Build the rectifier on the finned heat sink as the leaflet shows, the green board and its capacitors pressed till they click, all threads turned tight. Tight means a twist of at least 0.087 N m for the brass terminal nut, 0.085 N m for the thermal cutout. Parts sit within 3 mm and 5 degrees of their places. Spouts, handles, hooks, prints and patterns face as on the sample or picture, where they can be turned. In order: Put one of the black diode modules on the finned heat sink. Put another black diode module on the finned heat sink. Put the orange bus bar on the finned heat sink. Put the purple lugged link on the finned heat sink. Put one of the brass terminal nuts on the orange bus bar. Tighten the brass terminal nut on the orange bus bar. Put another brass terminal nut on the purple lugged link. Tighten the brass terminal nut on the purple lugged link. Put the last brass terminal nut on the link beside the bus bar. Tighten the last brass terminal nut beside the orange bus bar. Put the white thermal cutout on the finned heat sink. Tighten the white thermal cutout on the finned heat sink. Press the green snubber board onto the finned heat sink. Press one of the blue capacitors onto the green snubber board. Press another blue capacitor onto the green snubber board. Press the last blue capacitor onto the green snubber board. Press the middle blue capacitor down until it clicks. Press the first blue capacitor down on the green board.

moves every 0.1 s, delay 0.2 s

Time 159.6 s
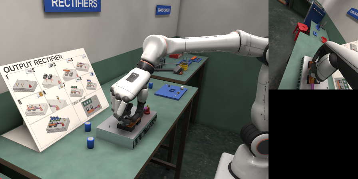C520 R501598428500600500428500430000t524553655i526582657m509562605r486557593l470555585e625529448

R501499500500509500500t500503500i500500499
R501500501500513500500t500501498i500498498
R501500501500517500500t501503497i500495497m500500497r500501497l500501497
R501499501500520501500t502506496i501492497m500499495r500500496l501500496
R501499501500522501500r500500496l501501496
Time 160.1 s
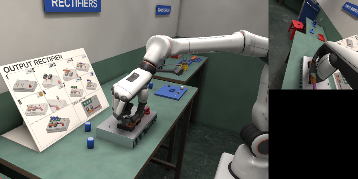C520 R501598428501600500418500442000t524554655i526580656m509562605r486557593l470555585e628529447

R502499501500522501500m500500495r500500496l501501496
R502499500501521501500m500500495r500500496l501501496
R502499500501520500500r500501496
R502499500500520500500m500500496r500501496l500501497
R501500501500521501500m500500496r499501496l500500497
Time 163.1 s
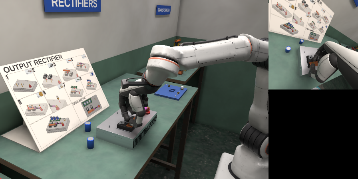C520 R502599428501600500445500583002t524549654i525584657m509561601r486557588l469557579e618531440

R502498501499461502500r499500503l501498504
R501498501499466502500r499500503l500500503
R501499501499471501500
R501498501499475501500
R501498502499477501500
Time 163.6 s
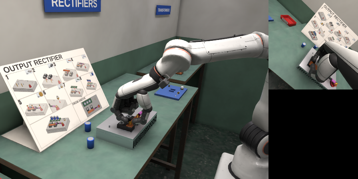C520 R502599428501600501403501526002t524549654i525584657m509561605r486557593l470555584e635529447

R501498502499478501500
R500499501499479501500
R500499501499479501500
R501499501499479500500
R501499501499479500500t500498500i500501499
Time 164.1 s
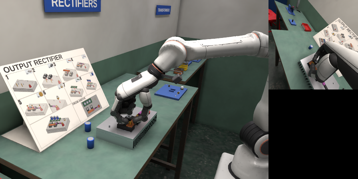C520 R501598428500600501401500484002t524549654i525584657m509561605r486557594l469555585e637529447

R501499501499479500500
R500500501499479500500i500501500
R500500501499479500500
R501500500499481499500
R501499501499485499500
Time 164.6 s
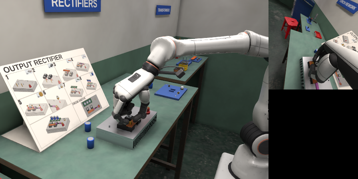C520 R501598428499600501415500447004t524548654i525585656m509561605r486557594l469555585e632529447

R501499501499490500500
R501499501499495500500
hold
hold
R501499500500500500500
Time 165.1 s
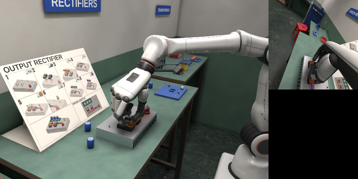C520 R501598428500600500428499431004t524548654i525586657m509561605r486557594l469555585e625529448

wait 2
R501499500500499500500t500503500i500497500
Rt500505500i500495500
Rt500505500i500495500
R501499501500501500500i501495500
R501499501500505500500t501503501i501495500
R501499500500509500500i500495500
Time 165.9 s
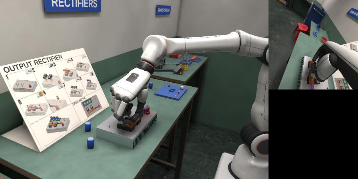C520 R501598428500600500429500430000t524552654i526582657m509561605r486557594l469555585e625529448

R501499500500513500500t500499500i500500499
R501500501500517500500t500502498i500497498r500500499l501500499
R501500501500520501500t501505496i501494496m500500496r500500496l501501496
R501499501500522501500t501503498i501496498
R502499501501522501500i501496498m500500495r500500496l501501496
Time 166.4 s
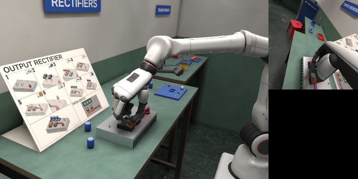C520 R501598428501600500416500445000t524553655i526579657m509561605r486557593l469555585e629529447

R502499501501521501500t501504498i501495498m500500495r500500496l501501497
R502499500500520500500t501505498r500501496l500501497
R501499501500520500500i501494497m500500496r500501496l500501497
R501499501501521500500t501506497i501493496m500500496r500501496l500501497
R502499501501521500500i501492496m500500496r500501496l500501497
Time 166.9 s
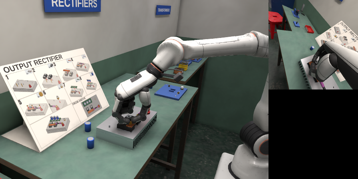C520 R501598428500600499402500482000t524553654i526579657m510561597r486557587l470557579e636529447

R502499500500522500500t501507497m500501496r500501497l500501497
R502499500500525500500r500501497l500501497
R501499500500528500500m500502498r500502498
R501499500501531500500
R501499500501536500500
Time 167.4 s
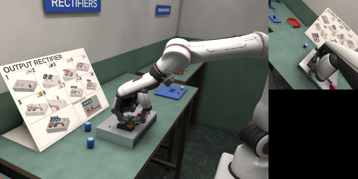C520 R501598428500600499403500524000t524553654i526579657m510562591r486559581l469559574e636529448

R501499500500541500500m500501499r499501499
R501499500500543499500
R501499500500543499500
R501500499500542499500
R501500499500539499500
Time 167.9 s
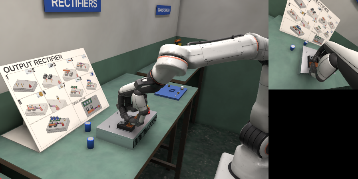C520 R502598428499600500441500580000t524553655i526578657m510564590r485561580l469559572e623530443

R500500499499535498500
R500500499499530498500t501505498i501494497
R500500499499521499500t500502499i500498499
R500500499500514499500t500499500i500501500
R501500499500503498500t501498500
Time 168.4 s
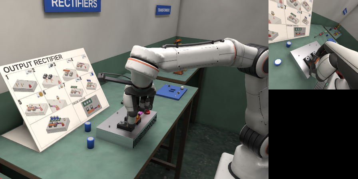C520 R502598428499600500506500600000t524553655i526578657m510564589r485561580l469559572e602536434

R501501500499491498500t501497500i500502499
R502500500499481499500t500496500i500502499
R502499501500474500500i500504500m500500501r500500501l500500501
R502498500500467500500m500498507r500498506l500500504
R502498500499462500500m499499508r500498505l501497507
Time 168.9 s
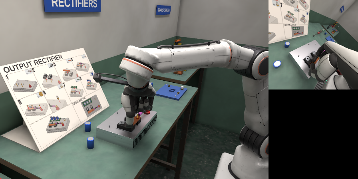C520 R501599428500600500503500600001t524550655i526581657m510564589r485561580l469559572e601536434

R502499500499459501500m499500508r500498509l501498504
R502499501500457501500m499500508l502497505
R502498501500456501500m500500503r500499507l501499506
R501498500499458501500i499500499m500500503r500500503l501499505
R501499501499461501500m500500503r500500502
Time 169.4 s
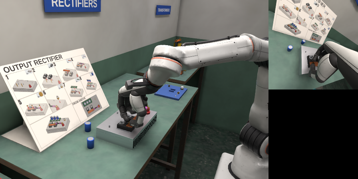C520 R501599428502600501438500578004t524549655i526584657m509563600r486558589l469556579e622530442

R501499501499466502500m500500503
R502499501499471502500m500500502
R502498501499474501500i500499500m500499502
R501499502499476501500
R500498502498479501500m500500501
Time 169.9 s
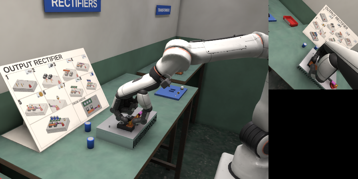C520 R502599428501600501402501522004t524549655i525585657m509562604r486558593l470555584e636529447

R500499501499480500500
R500499501499479500500
R500499501499479500500
R501499501499479501500t501499500i500501500
R501499500499479500500
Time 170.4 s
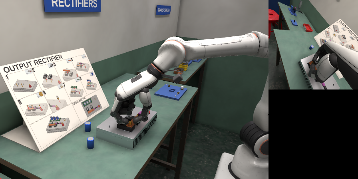C520 R501599428501600501402501481003t524549655i525584657m509562605r486558593l470555584e636529447

R501499501499478500500
R500499501499479500500
R501500501499481499500
R500499501499485499500
R500499500499490500500
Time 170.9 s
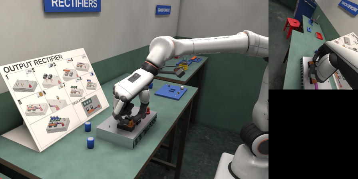C520 R501598428499600501417500444005t525548655i525586657m509562605r486558593l470555584e630529447

R501499500499495500500
hold
hold
R501500501500499500500t499503500i500497500
Rt500505500i501495500
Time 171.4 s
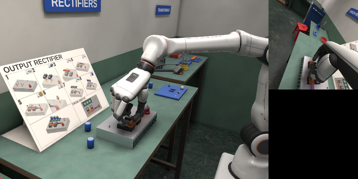C520 R501598428500600500428500430005t525548655i525586657m509562605r486558593l470555584e625529448

Rt500505500i501494500
R501499500500502500500t500504500i500494500
R502499500500505500500t500503500i500494500
R502499501500508500500t500499499i500499499
R501499501500513500500t501501498i501497497m500500499r500500499
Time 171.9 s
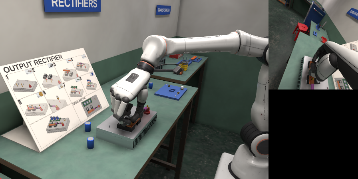C520 R501599428500600500428500431000t524553655i526580657m509562605r486558593l470555584e625529448

R501500501500518500500t501504497i501494496m500500495r500500496l501501497
R502499501500520501500t500502499i500496498
R502499501500521501500t500503499m500500495r500500496l501501496
R501499501500522500500i501496498m500500496r500500496l500500497
R502499501501521500500t501504498i501495497m500500496r500501496l500501497
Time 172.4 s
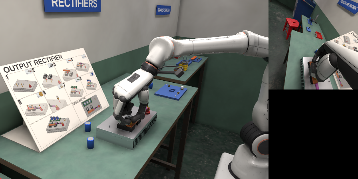C520 R501599428500600500412500452000t524553654i526579656m509562601r486558590l470556582e631529447

R502499501501520501500t501505498i501494497m500500496r500501496l500501497
R501499501500520501500t501506498i501493497m500500496r500501496l501501497
R501499501500520501500i501492496m500500496r500501496l500501497
R501499501501521500500t501507497m500501496r500501497l500501497
R502500501501522500500m500501497r500501497
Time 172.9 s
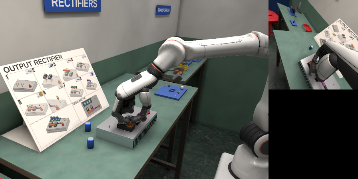C520 R501598428500600499401500489000t524553654i526579657m509562595r486558584l470558576e637529447

R502500500500524500500m500501497r499502498l500501498
R501500500500527500500m500501498r499502498
R501500500500530500500
R501499500500535500500
R501499500500539499500
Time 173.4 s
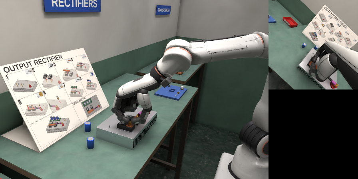C520 R501599428500600499405500532000t524553654i526579657m509564589r486561580l469559573e635529447

R501500500500541499500
R501500500501542499500
R501500500500541499500
R500500499500540498500
R500500499500535498500
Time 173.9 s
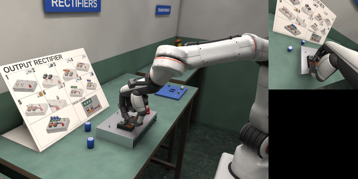C520 R502599428499600500451500587000t524553655i526579657m509564589r485561580l469559573e620530441

R501500499499529499500t501505497i501494497
R501500499499522499500t501502499i500498499
R500500499499514498500t500499500i500501500
R500500499500502498500t500498500
R501500500500491499500t500497500i500502499
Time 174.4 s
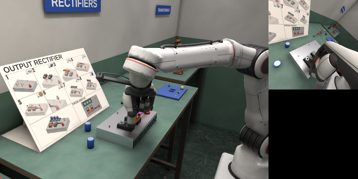C520 R502598428499600500509500600000t524553655i526579657m509564589r485561580l469559572e601537433

R502500500500481500500t500496500i499503499
R502499501500473500500i499504500m500499502r500499501l500499501
R502499501500466500500m500499508r500499502l501497504
R502498500499461500500t501500500m500499508r500497509l500499504
R502498500499459500500m500500509r500498506l501498507
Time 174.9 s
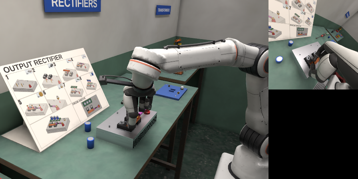C520 R501599428500600501488499599002t524549654i526583656m509564590r485560580l468559573e606534435

R501498501499457501500m500500503r500499504l501499505
R501499501499457501500m499500503r500500503l501500504
R502498501499459502500m499500503l501500502
R502498501499463502500r500500503l501500502
R501498501499467502500m500500503r500500503l500500502
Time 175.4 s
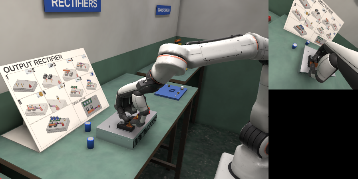C520 R502599428502600500423501564003t524549654i525584657m509562600r486558588l469556581e627529445

R501499501499471501500m500500503r500500503l500500502
R501499501499474501500m500500503r500500503
R500498501499477501500l501499501
R500498501499479501500
R501498501499479501500
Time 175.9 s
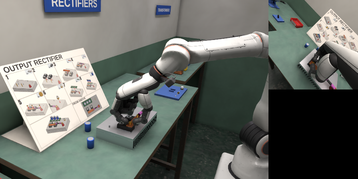C520 R502599428501600501400501510003t525549654i525585657m509562604r486558593l469556584e637529448

R501499501499479501500
R500499501499479501500
R500499501499479500500t500499500i500501499
R500499501499478500500
R501500501499478500500
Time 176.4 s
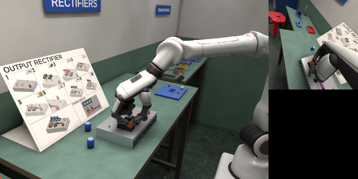C520 R501599428500600501405500470003t525549654i525585657m509562605r486558594l470556584e635529447

R501499501499478499500t500499500
R500499501499480499500
R500499501499485500500
R501499501499490500500
hold
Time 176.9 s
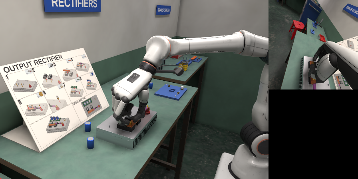C520 R501599428500600500424500435004t524548654i525586656m509562605r486558594l470556584e627529448

R501499500500499499500
hold
R501500500500500500500
hold
hold
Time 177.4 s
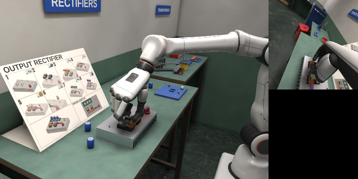C520 R501598428500600500430500428004t524548654i525586656m509562605r486558594l470556584e624530448

R501499501500499500500t500503500i500498500
R501499501500498500500t500505500i501496500
R501500500500500500500
R501500500500502500500t500503500i500496500
R501499500500505500500t500502500i500496500
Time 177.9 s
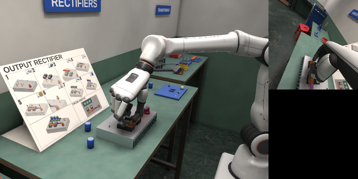C520 R501599428500600500432500427001t524550654i526584656m509562605r486558594l470556584e624530448

R501499501500509500500t500503500i500496500
R501499501500514500500t500498500i500495500
R501499500500518501500t500500499i500499499
R501499500500521501500t501503498i501497498m500500498r500500498l500500498
R501499501500522501500m500500496r500500496l500500497
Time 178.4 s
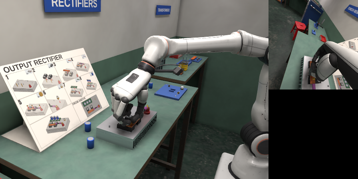C520 R501599428501600500422501437000t524553655i526580657m509562605r486558594l470556584e627529447

R501499501500522501500m500500495r500500496l501500496
R501499501500522501500t500504499i500497499m500500495r500500496l501501496
R501499501501521500500i500496498m500500496r500500496l501501496
R501499501501520500500t500505498i500495498m500500496r500501496
R501499501500521501500t500506497i501494497m500500496r500501496l500501497
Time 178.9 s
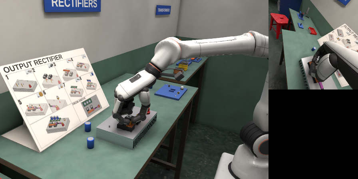C520 R501599428500600499404500473000t525553654i527579656m509562600r486557589l470556580e635529447

R501499501500522501500i501493497m500500496r500501496l500501497
R501500500500523500500t501507497m500500496r500501496l500501497
R501500500500524499500
R501500500500527500500m500501497r499501497l500501498
R501500500501531500500
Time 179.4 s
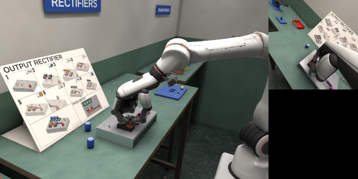C520 R501599428500600500401500513000t524554654i526579657m509562593r486558583l469558575e637529448

R501500500500537500500m500502498r499502498l500501498
R501500500500541499500
R501500500500542499500
R501500500500543499500
R500500500500542499500
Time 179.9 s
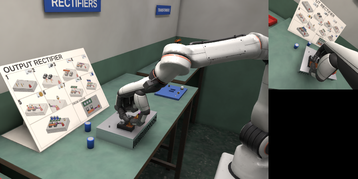C520 R502599428499600499427500569000t525554655i526579657m509564589r485560580l469559572e627529445

R500500500500541498500
R500500499499536498500
R501501499499530498500t501506497i501495497
R501501499499522498500t500502499i500498499
R501501499499514499500t500499500i500501500
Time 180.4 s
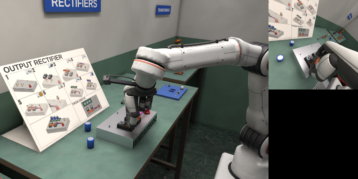C520 R502599428499600500495500600000t524554655i526579657m509564589r485560580l469559572e605535435

R501501500500502499500t500498500i500501500
R501501500500491499500t501497501i500502500
R501499500500482499500t500496500i499503500
R502499501500474499500i499504500
R502498501499467500500m500499504r500499502l500499502
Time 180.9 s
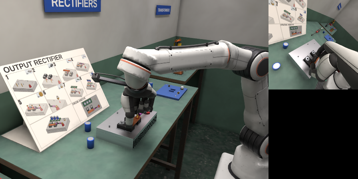C520 R501599428500600501511499599000t524552655i526581657m509564589r485560580l469559572e600537433

R502498500499462501500m500498509r501496505l502496504
R502498500500460501500m500497511r500498508l501497507
R502499500500457501500m500497506r500499505l501499504
R501498501499457501500i500499499m500499505r500500503l500500503
R501498501499457501500r500500503l500501504
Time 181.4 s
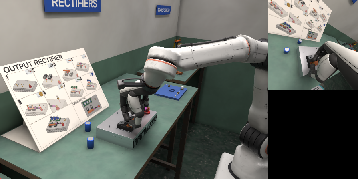C520 R502599428501600501451500587003t524549655i525585657m509562598r486557585l469556576e618531440

R502498501499461501500m500502505
R502499501499466502500m500501503r500500503l501500502
R501499501499471502500r500500503l501500502
R501498501499474501500r500500503
R500498502499477501500r500500503l501500502
